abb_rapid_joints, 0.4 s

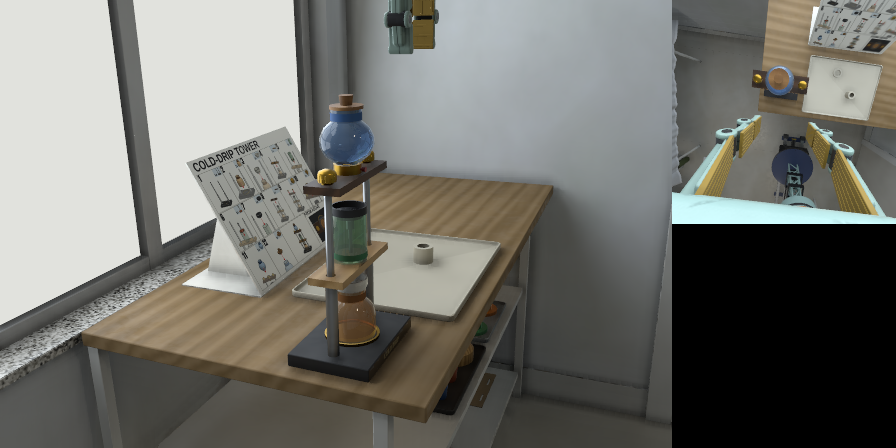R joints -15 31 91 0 58 15, 797 206 503, 0 0 -100, -1 -100 0, 90. Torso joints 235. Camera 482 1164 546, 40 -86 -31, -91 -41 -3
MoveAbsJ [-15.1,30.6,91.0,-0.1,58.3,15.5], vmax, fine, tool0;
g_MoveTo 90.0;
Set_torso [234.7];

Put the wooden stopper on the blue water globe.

Stop;
